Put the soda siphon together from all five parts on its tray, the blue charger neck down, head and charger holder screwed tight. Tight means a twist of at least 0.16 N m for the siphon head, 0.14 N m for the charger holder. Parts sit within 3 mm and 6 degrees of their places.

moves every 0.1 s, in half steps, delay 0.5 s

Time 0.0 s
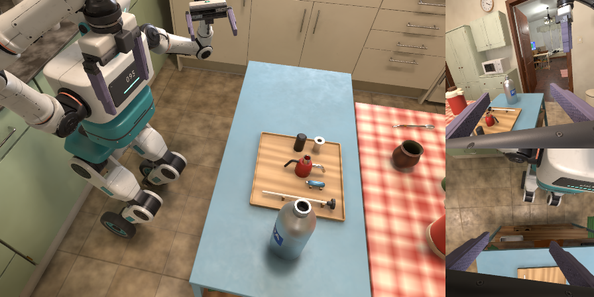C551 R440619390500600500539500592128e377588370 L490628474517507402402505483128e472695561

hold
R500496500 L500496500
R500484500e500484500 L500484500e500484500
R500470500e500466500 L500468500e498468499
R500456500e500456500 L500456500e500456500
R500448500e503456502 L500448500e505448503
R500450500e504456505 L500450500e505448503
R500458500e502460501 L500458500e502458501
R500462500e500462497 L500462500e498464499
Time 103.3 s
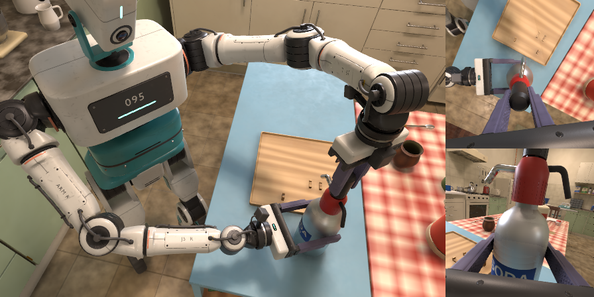C551 R569681339596510527527500404096e430661319 L564639337500600500591500542034e545596405

L500500500500420500500
L500500500500402500500
L500500500500396500500
L500500500500394500500e497490500
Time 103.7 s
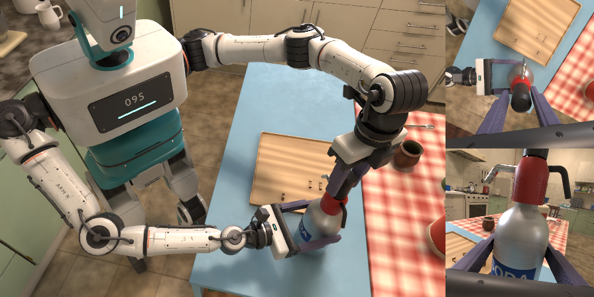C551 R569681338596510526527500404096e430661319 L563639337500600500589500546046e545596405

L500500500500394500500
L500500500500394500500
L500500500500394500500
L500500500500394500500
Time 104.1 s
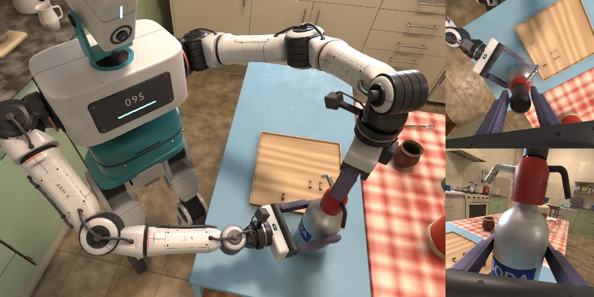C551 R569681338596510526527500404096e430661319 L563639337500600500545500590046e545596406

L500500500500394500500
L500500500498394499500
L500500500498394499500
L500500500500394500500
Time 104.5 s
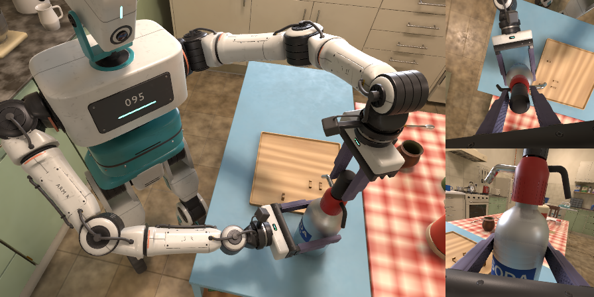C551 R569681338596510526527500404096e430661319 L563639337500600501466500594046e545594406

L500500500500394500500
L500500500500396500500e498490503
L500500500500396500500
L500500500500394500500
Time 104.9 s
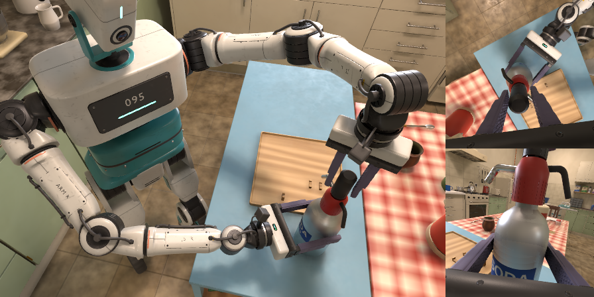C551 R569681338596510526527500404096e430661319 L563639337500600500409500541046e545594406

L500500500500394500500
L500500500500394500500
L500500500500394500500
L500500500501396498500
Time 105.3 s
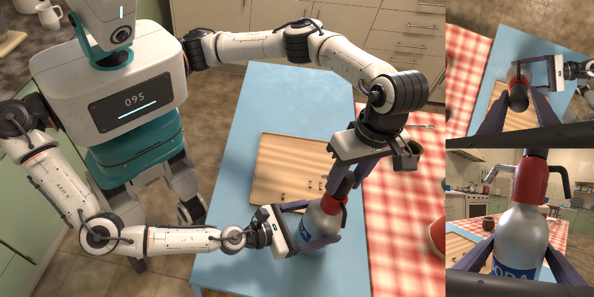C551 R569681338596510526527500404096e430661319 L563639337500600500407500463046e544593406

L500500500501412498500
L498500499500434500460
L500500500500462500460
L502500501500486500460
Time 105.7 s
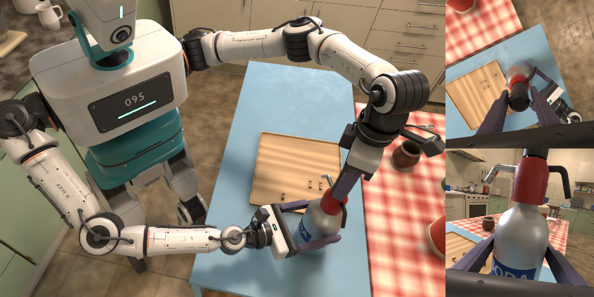C551 R569681338596510526527500404096e430661319 L563639337500600500462500407046e544592406

L502500501500498500465
L502500501500506500500
L500500500500530500500
L500500500500560500500
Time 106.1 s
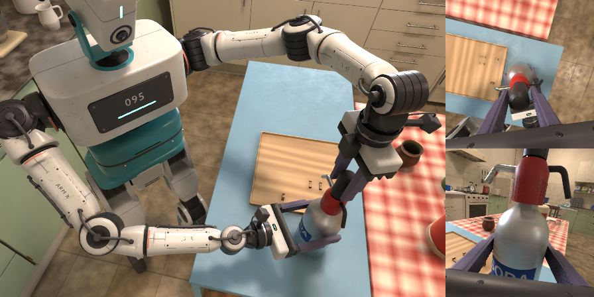C551 R569681338596510526527500404096e430661319 L563639337500600500520500402044e544591406

L500500500500588500500e499498504
L500500500500606500500
L500500500500614500500
L501500498500616500500
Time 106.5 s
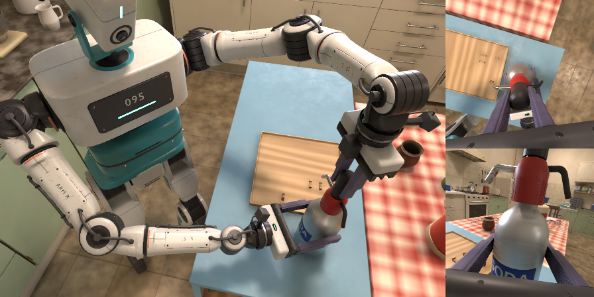C551 R569681338596511526527500404096e430660319 L563639337500600500519500402034e544591406

L500500497499616502500
L500500497499616502500
L498500499499616502500
L498500499499616502500
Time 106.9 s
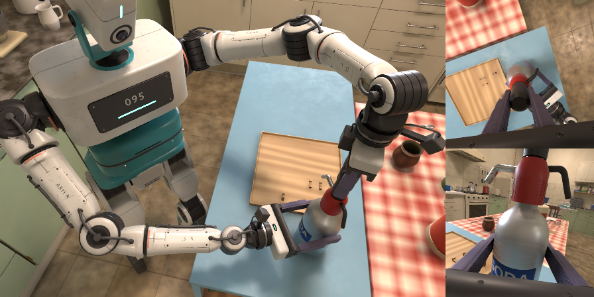C551 R569681338596510526526500404096e430660319 L563639337500600501452501412034e544591406

L497500498499616502500
L497500498500616503500
L497500498500616503500
L496500499500616503500
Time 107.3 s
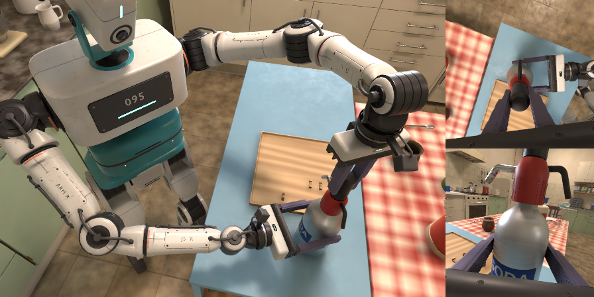C551 R569681338596510526526501404096e430661319 L563639337501600501402501481034e544593406

L496500499500618503500
L496500499500618503500
L496500499502616501500e498498499
L494500501502612501500
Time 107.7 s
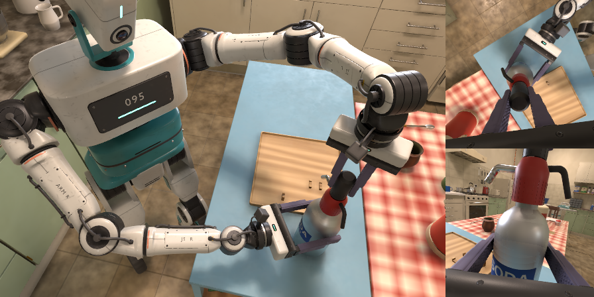C551 R569681338596510526526500404096e430661319 L564639337501600500423500563034e545594406

L494500501502596501500
L497500500502578501500
L497500500502560501500
L496500502502548501500
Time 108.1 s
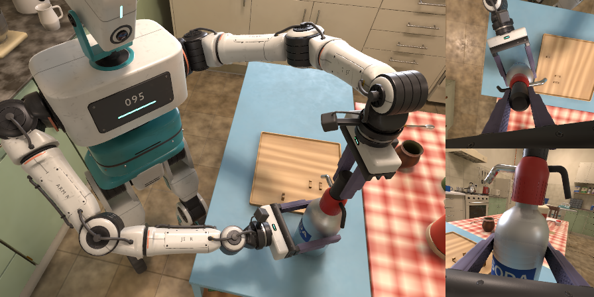C551 R569681338596510526527500404096e430661319 L564639337501600500500500600034e545596406

L496500502502544501500
L496500502502542501500
L497500500502544501500
L497500500502544501500
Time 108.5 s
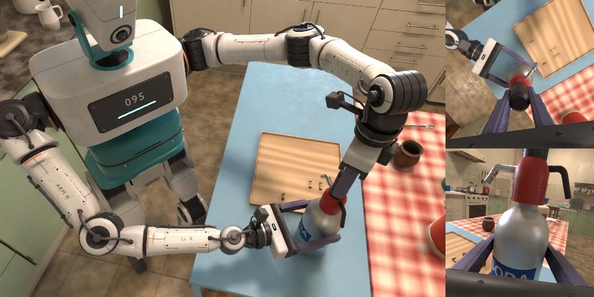C551 R569681338596510526526500404096e430661319 L564639337501600499562500579034e546596406

L497500500500528500500
hold
hold
L498500499500508500528
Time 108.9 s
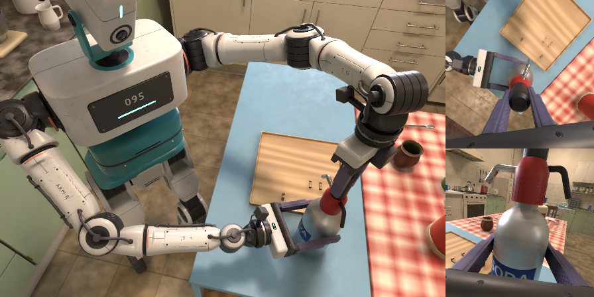C551 R569681338596510525525500403096e430661319 L564639337500600500582500557034e546596406

hold
hold
hold
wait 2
L500498500
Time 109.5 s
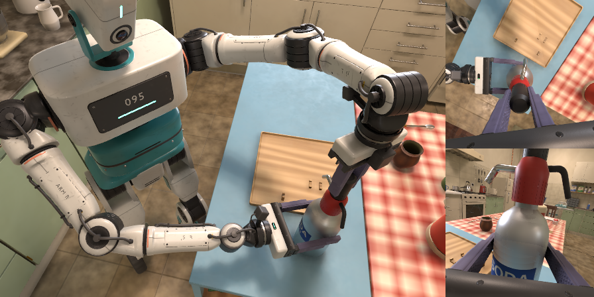C551 R569681338597510524524500403096e430661319 L564639337500600500589500546034e545596405

L500490500
L500478500
L498464503498498499500
L494454508497494498500
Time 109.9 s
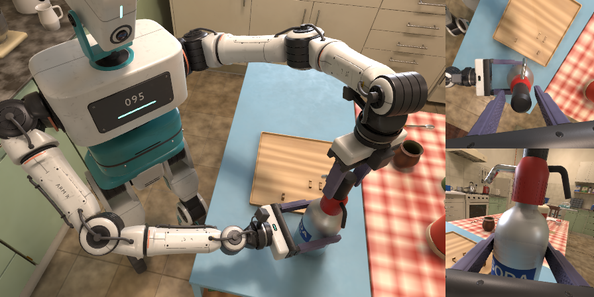C551 R569681338596510527527500404096e430661319 L563639337500600500590500543062e545596405

L486448520492484494500e503464534
L475450532489474492500e511462564
L464460543481462489500
L457472553476454488500
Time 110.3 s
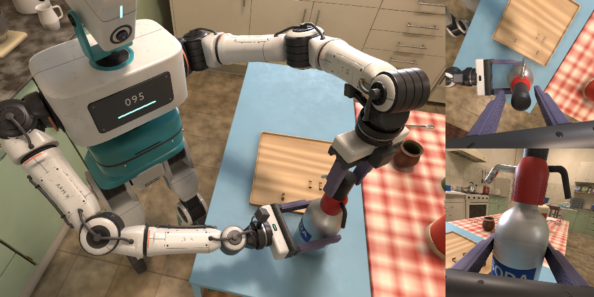C551 R569681338596510527527500404096e430661319 L563637337500600500591500543062e545595405

L454482558473454490500
L454490555472456495500
L463494545478464497500
L476496530484474498500
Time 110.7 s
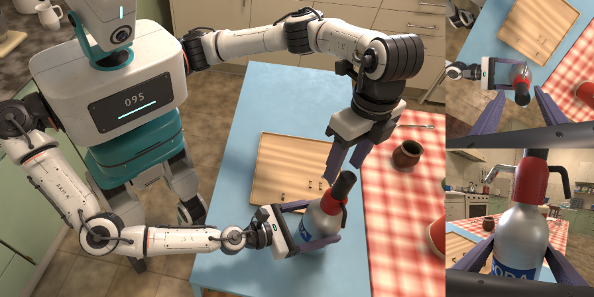C551 R569681338596510527527500404096e430661319 L560626341505600495585499553062e545588412

L487498515490486500500
hold
hold
L498500499502500501500
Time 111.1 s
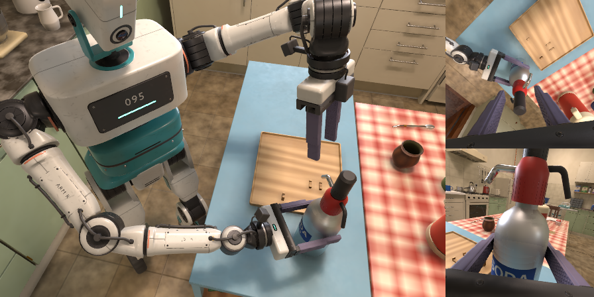C551 R569681338596510527527500404096e430661319 L550622352518596479562506578062e550589434

hold
L500500500
R501496498
R502492494
